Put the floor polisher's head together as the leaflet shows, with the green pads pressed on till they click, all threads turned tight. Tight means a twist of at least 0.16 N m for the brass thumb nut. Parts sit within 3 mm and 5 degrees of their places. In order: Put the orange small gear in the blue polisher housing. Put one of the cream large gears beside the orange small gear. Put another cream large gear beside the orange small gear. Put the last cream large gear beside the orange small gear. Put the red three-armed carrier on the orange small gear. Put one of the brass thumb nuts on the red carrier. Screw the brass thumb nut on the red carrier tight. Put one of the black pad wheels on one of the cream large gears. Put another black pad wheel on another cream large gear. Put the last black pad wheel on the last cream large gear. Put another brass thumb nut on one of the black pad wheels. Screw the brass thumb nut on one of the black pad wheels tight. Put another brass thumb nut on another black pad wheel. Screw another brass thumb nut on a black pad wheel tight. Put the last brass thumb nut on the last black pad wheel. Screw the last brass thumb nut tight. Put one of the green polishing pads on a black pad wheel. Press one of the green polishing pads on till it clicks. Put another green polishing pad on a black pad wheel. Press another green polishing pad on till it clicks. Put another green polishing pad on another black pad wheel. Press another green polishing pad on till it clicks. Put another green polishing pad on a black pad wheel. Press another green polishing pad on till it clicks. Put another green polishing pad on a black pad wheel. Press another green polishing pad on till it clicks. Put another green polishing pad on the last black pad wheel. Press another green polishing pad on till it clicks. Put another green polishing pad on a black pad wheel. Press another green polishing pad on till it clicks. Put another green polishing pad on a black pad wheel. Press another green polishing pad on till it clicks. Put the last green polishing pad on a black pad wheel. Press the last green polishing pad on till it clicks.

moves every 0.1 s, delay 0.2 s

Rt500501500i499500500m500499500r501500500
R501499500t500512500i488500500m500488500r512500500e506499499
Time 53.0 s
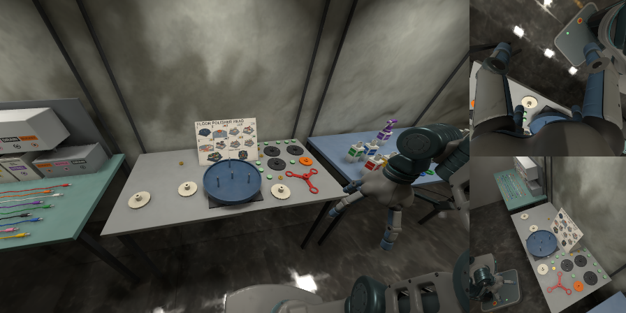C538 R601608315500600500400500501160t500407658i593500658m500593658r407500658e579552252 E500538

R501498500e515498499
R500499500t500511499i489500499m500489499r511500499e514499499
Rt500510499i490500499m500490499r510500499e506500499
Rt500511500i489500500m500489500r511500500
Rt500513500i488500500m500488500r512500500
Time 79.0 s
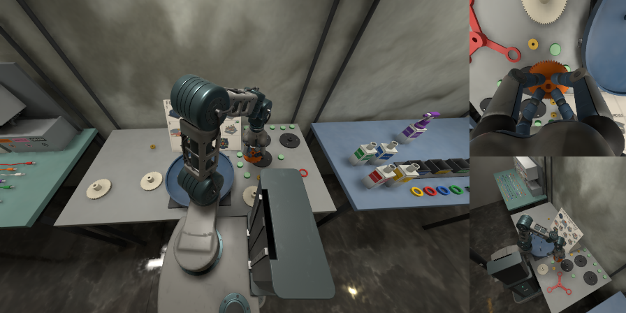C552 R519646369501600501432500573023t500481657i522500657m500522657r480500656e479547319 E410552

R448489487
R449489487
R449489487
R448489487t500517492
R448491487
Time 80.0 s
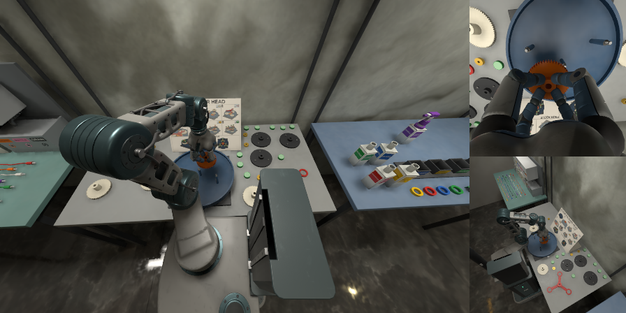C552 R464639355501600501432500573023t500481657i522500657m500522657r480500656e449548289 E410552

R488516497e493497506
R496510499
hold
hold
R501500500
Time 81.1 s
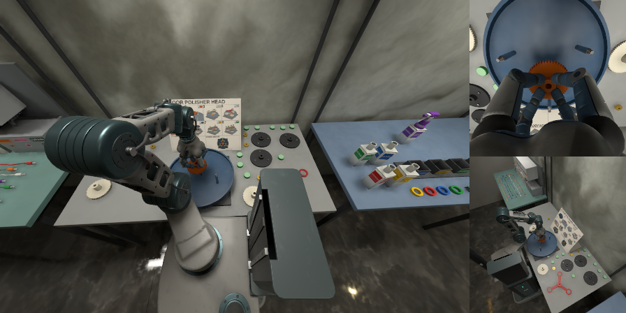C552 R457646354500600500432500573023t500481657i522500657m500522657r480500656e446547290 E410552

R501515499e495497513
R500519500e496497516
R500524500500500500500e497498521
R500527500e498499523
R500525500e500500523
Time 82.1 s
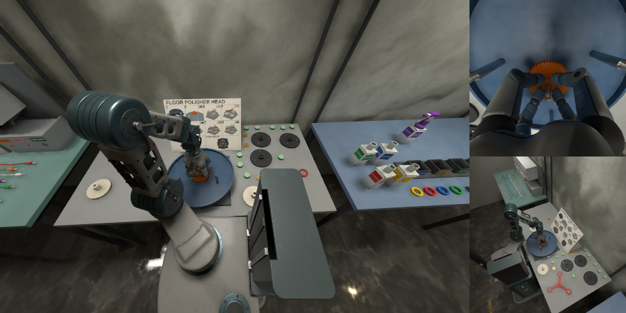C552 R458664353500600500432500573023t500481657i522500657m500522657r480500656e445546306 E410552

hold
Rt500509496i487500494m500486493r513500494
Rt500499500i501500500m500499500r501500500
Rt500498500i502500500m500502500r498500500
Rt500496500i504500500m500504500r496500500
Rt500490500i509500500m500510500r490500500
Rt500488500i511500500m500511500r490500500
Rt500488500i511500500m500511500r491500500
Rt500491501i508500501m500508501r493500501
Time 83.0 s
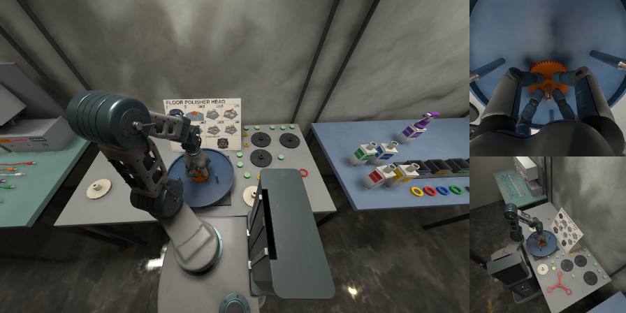C552 R458664353500600500432500573035t500474657i527500657m500528657r473500657e444546306 E410552

R500496499r496500501
R500488499t500505499i492500498m500491498r508500498e492500489
R500476500t500515496i479500493m500479493r520500493e487499481
R499465500t500520492i471500487m500471487r528500487e485499475
R496463500t500499501i501500501m500501501r499500501e486499474
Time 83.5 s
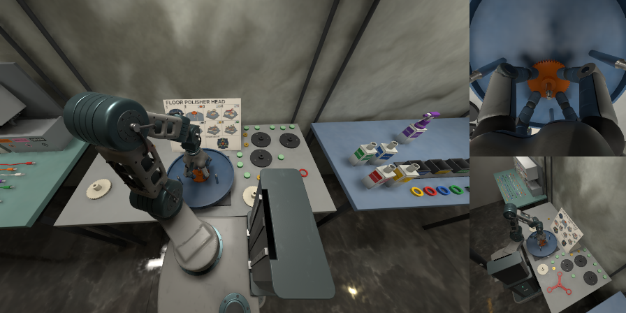C552 R458661353500600500432500573046t500467657i532500656m500532656r470500656e441546302 E410552

R489466499t500491504i513500506m500513506r485500506
R476473499
R463481499
R453491498r496500501
R449501498
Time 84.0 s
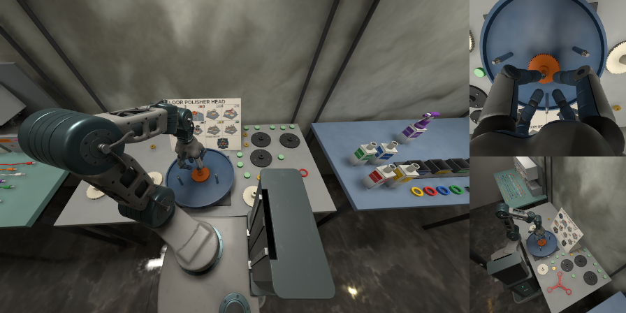C552 R451644353500600500432500574041t500469657i529500657m500529657r471500657e435546289 E410552

R449509498
R450514498
R450516498
R450516498
R450518498
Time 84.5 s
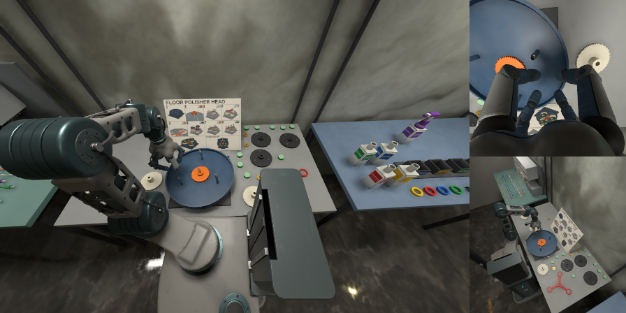C552 R425647352501600500432501574043t500469657i531500657m500531657r468500657e431546290 E410552

R451519498
R455520498
R460521499
R469520499
R480518500
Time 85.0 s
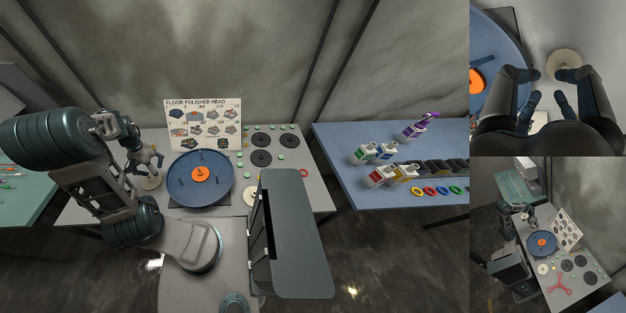C552 R399657351501600500432501574043t500469657i531500657m500531657r468500657e421549299 E410552

R490512500
R497506500
hold
hold
hold
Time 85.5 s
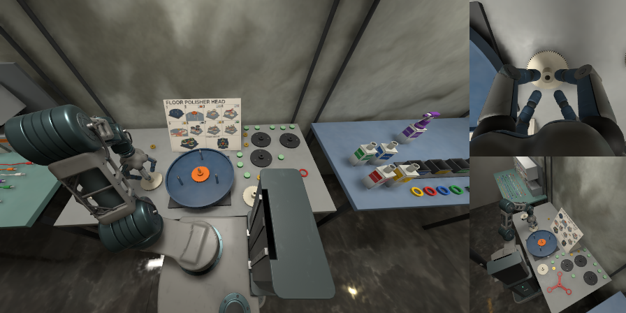C552 R391663351500600500432500573043t500469657i531500657m500531657r468500657e417552302 E410552

hold
R501509500
R501518501
R501522501
R500521500
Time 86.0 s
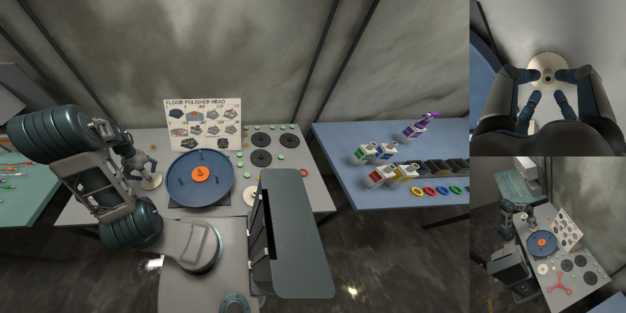C552 R392667351500600500432500573043t500469657i531500657m500531657r468500657e417553305 E410552

R500515500
R500509500
hold
R500501500
hold
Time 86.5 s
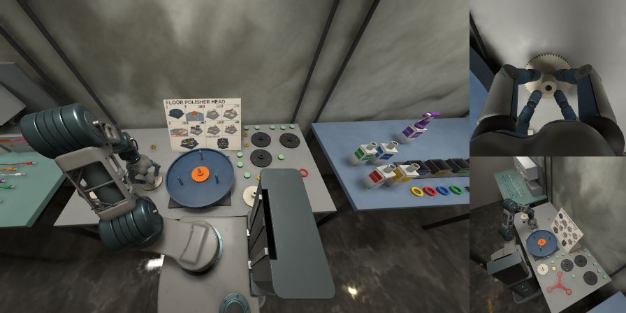C552 R392674351500600500432500573043t500469657i531500657m500531657r468500657e414555309 E410552

Rt500505500i495500500m500495500r505500500
hold
Rt500505500i495500500m500495500
Rt500505500i495500500m500495500r505500500
Rt500505500i495500500m500495500r505500500
Rt500505500i495500500m500495500r505500500
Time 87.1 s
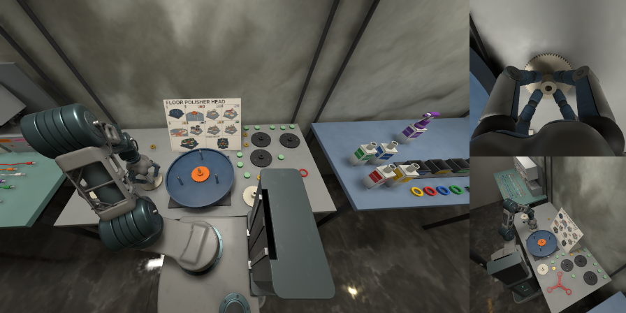C552 R392674351500600500432500573033t500474657i526500657m500526657r473500657e414555309 E410552

Rt500505500i500500499m500495500r505500500
Rt500499500i501500500m500500499r505500500
Rt500504498i492500497m500493497r506500498
Rt500511494i480500492m500482491r515500492
Rt500515492i476500488m500477488r520500488
Rt500514493i478500489m500478489
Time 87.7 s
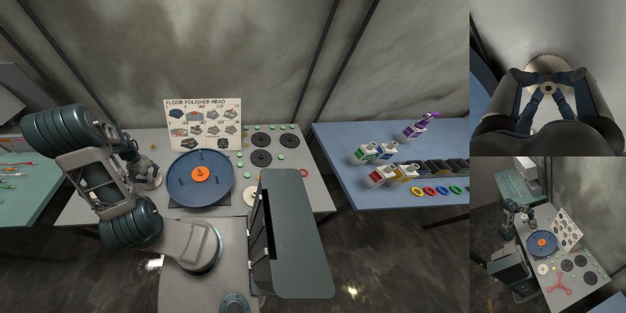C552 R392674351500600500432500573024t500479657i522500657m500522657r479500658e414555309 E410552

hold
Rr519500490
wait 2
R500491500
R500481500
R502469500
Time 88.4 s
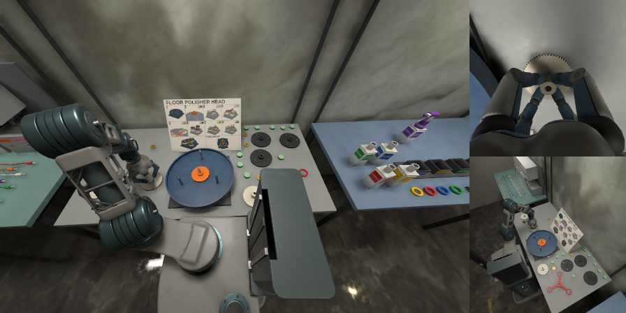C552 R392673351500600500432500573023t500479657i522500657m500522657r479500657e415555308 E410552

R504460499
R512456497t500515493i476500487m501476487r522500488
R520456495t500517492i473500485m501473485r525500486
R529461493t500518491i470500483m501471483r527500484
R536467491m501471483
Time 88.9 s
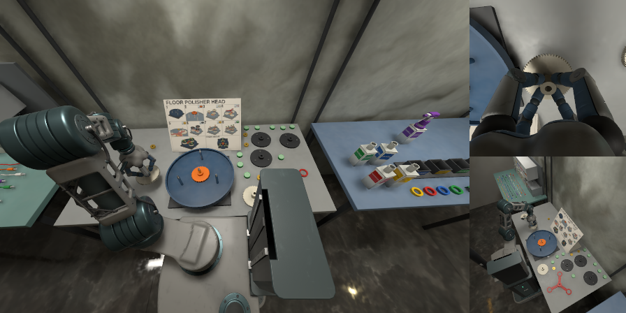C552 R397653350500600501432499573023t500480657i522500657m500522657r480500657e423548295 E410552

R542474490m501471483
R545479489m501471483
R547484489
R548487489
R545491489
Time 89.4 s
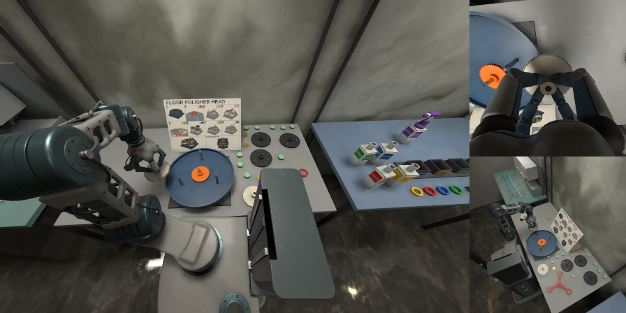C552 R418639344499600501432499573023t500480657i521500657m500521657r480500657e432546279 E410552

R540495490
R530501493
R520505496
R509504498
R503501499
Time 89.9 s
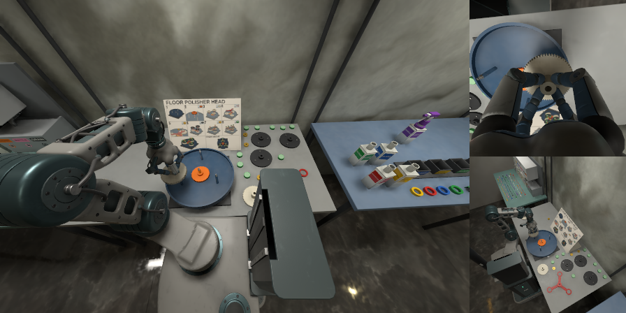C552 R436638340500600500432499573023t500480657i521500657m500521657r480500657e433547272 E410552

hold
hold
hold
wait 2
R500504500e496497503
R500509499m501471483
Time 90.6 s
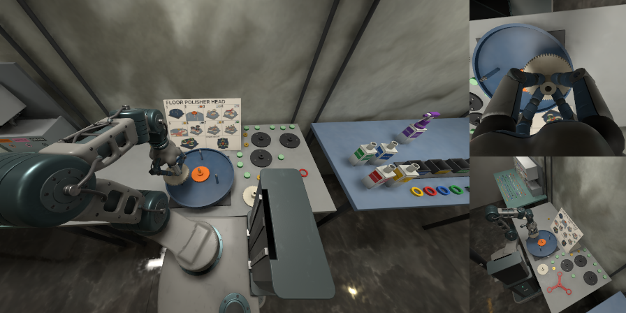C552 R437638339500600500432500573023t500480657i521500657m500521657r480500657e433547272 E410552

R500513499m501471483
R500515500m501471483
R500518500m501471483e497497511
R500522500m501471483e496497514
R500524499m501471483e498499515
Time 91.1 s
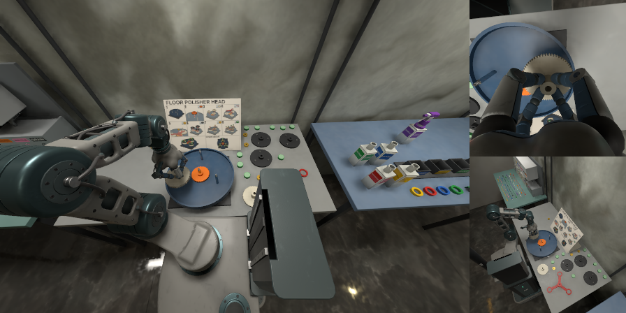C552 R437646339500600500432500573023t500480657i521500657m500521657r480500657e431546276 E410552

R501525500m501471483e500500516
R500524499m501471483e501501517
R500523499m502471483e501502517
R500518499m502471483e500503512
R500512499m502471483e500503507
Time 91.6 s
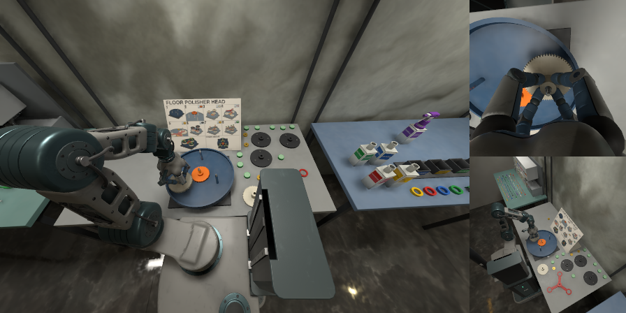C552 R437659339500600500432500573023t500480657i521500657m500521657r480500657e431546286 E410552

Rm502471483
Rm502471483
Rm502471483
Ri471500482m502471482r527500483
R500500500t500513494i477500488m501477488r521500489
Rt500505498i492500497m500492497r507500497
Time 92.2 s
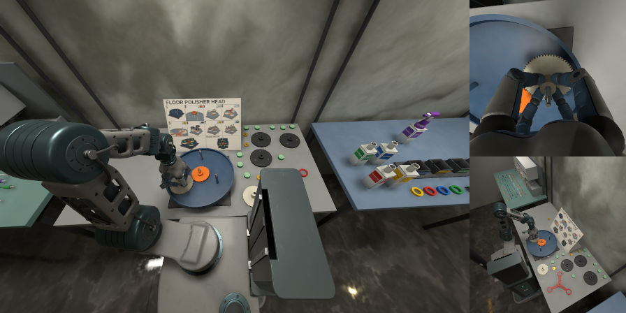C552 R437662339500600500432500573023t500479657i521500657m500521657r479500657e431547288 E410552

Rt500499500i501500500m500501500r499500500
Rt500497500i503500500m500503500r497500500
Rt500495500i505500500m500505500r495500500
Rt500490500i509500500m500509500r491500500
Rt500492500
Ri505500500m500505500
R500498500m500501500
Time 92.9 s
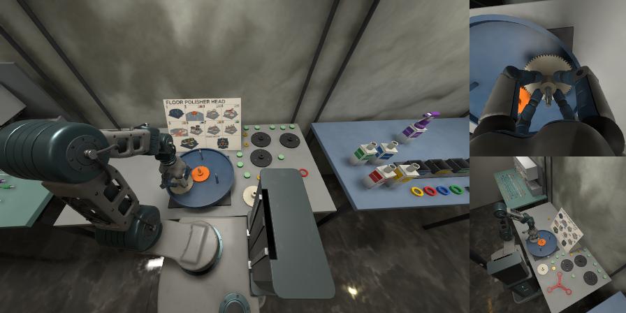C552 R437662339500600500432500573042t500470657i530500658m500530658r471500657e431547288 E410552

R500490500
R501480500
R501468500
R501462500
R507465502500502500500
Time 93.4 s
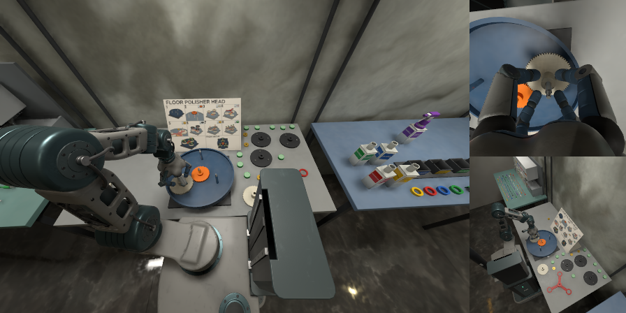C552 R437654339500600500432500573044t500468657i532500658m500531658r468500657e431546281 E410552

R516472505500504500500
R530479509499505500500
R542484511499506500500
R550487512500508500500
R553490511500509500500
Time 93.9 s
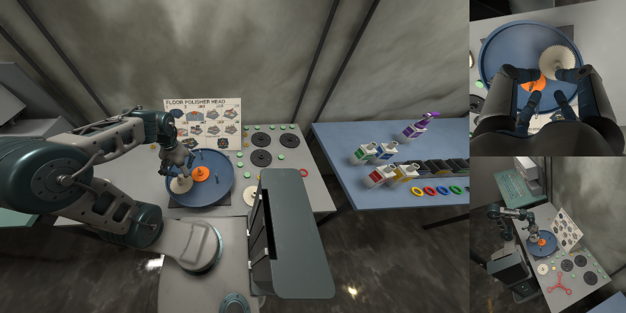C552 R449639342500600500438500578044t500468657i532500658m500531658r468500657e431546279 E410552

R554495508500508500500
R555501504500508500500
R555506499500508499500
R554511495500508499500
R551515490500508499500
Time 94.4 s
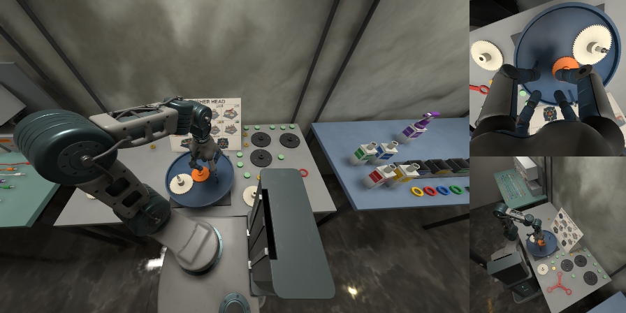C552 R478638345499600500450499587044t500468657i532500658m500531658r468500657e437546293 E410552

R550518487500508499500
R548520484500509499500e530505517
R548522482500509499500
R546523479500508499500
R546523480500508499500
